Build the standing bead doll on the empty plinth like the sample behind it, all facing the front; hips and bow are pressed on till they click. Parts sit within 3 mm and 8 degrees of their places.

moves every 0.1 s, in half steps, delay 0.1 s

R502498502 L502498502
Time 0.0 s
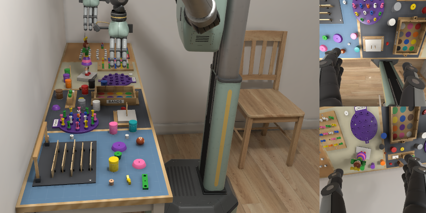C527 R421603673500600499506499400126t500425645i523574647m500574647r477574647e474517727 L465612576500600500494500600126t500576645i523426647m500426647r477426647e516524524

R502494502 L502492502
R504480503e498484498 L502478502e498482502
R504462501e498466498 L504462501e498464502
R504452501e499456496 L504452501e498456502
R504452503e499458496 L504452503e497456504
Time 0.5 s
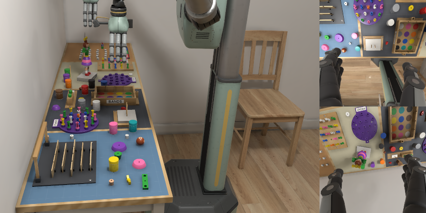C527 R422594673500600499506499400126t500425645i523574647m500574647r477574647e474510727 L465604575500600500494500600126t500576645i523426647m500426647r477426647e516517524

R502458502e497462495 L502458502e495460503
R500472502e494468497 L502472502e492464501
R502490502 L502488502
hold
hold
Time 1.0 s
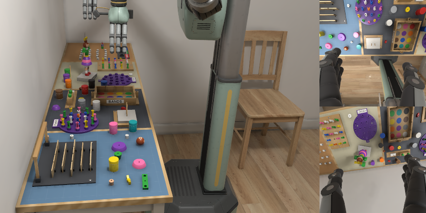C527 R421590673500600499506499400126t500425645i523574647m500574647r477574647e474504727 L465599576501600500494500600126t500576645i523426647m500426647r477426647e516510524

hold
hold
B500501500
B502508502
B504520504
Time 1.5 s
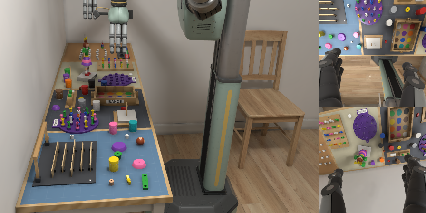C527 R421589672500600499506499400126t500425645i523574647m500574647r477574647e474504725 L465598574500600499493501600126t500576645i523426647m500426647r477426647e516510523

R501498494 B507532506
B509543508
B510551510
B511557512
B512559512
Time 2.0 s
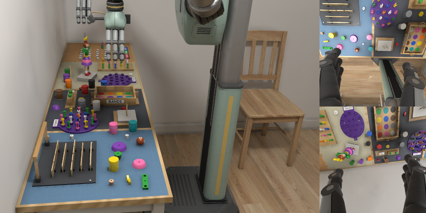C527 R417589638500600499510499401126t500425645i523574647m500574647r477574647e468504698 L464599542500600500490500599126t500576645i523426647m500426647r477426647e517510497

B512559512
B511556511
B510552510
B509544509
B507534507
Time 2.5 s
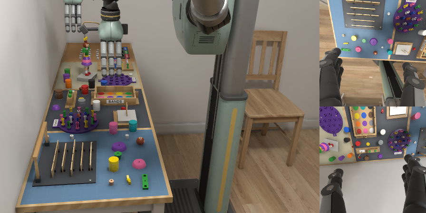C527 R414589604500600500514500401126t500425645i523574647m500574647r477574647e463504665 L465599510500600500486500599126t500576645i523426647m500426647r477426647e519510466

B505524505
B503512502
hold
hold
hold
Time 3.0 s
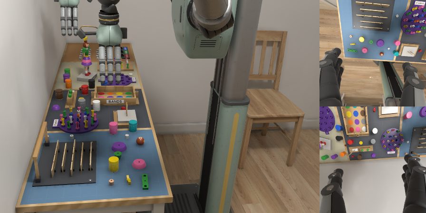C527 R413589600500600499514499401126t500425645i523574647m500574647r477574647e462504658 L465599506500600500485500599126t500576645i523426647m500426647r477426647e520510459

hold
hold
hold
hold
hold
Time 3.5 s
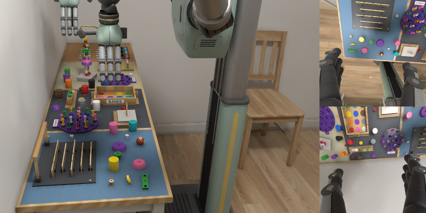C527 R413589599500600499515500401126t500425645i523574647m500574647r477574647e461504657 L465599505500600500485500599126t500576645i523426647m500426647r477426647e520510459

hold
R498512514500486500500
R493530521498472500500t500504500i500496500m500496500r500496500
R487552537498454498500t500505500i500495500m500495500r500495500
R481568550498438498500
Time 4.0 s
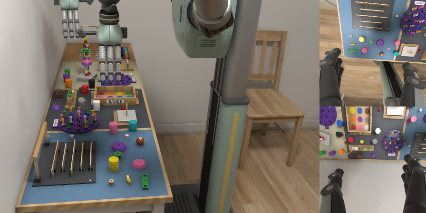C527 R411598605501600499541499409123t500429645i523569647m500569647r477569647e460506660 L465599505500600500485500599126t500576645i523426647m500426647r477426647e520510459

R478582558498424498500t500502501i500499500m500499500r500499500e478544529
R476586561496418497500t500509502i500496501m500496501r500496501e471560534
R475592565498414498500t500501500i500499500m500499500r500499500e467570534
R475590565500416498500t500505501i500497501m500497501r500497501e470570526
R475592565501414496500t500497498i500501499m500501499r500501499e474570517
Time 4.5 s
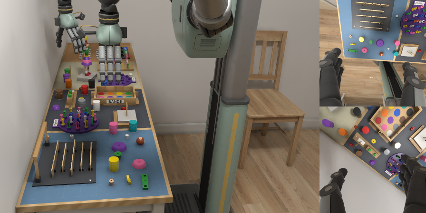C527 R404623622505600500593496463116t500433646i523567647m500567647r477567647e453522668 L465599506500600500485500599126t500576645i523426647m500426647r477426647e520510459

R476590561501414496500e476568511
R476590561502412498500e479568509
R475590563502414498500e481572507
R475590563502414498500e483574506
R476588561502416498500e487574506
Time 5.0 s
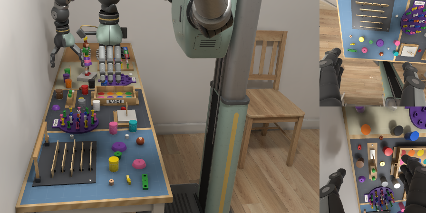C527 R396649639505600506590493543120t500431645i523568646m500568646r477568646e448541672 L465599506500600500485500599126t500576645i523426647m500426647r477426647e520510459

R478580556504424499500e490564501
R483568548504434501500e495558505
R489548533502450500500e497544504
R495532522502468500500e498532502
R497514510502484502500e498516500
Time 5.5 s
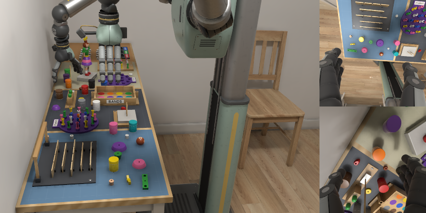C527 R392664649502599511561490579120t500430645i523568646m500568646r477568646e447554673 L465599506500600500485500599126t500576645i523426647m500426647r477426647e520510459

Re498506498
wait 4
R504498501
hold
R504496501
hold
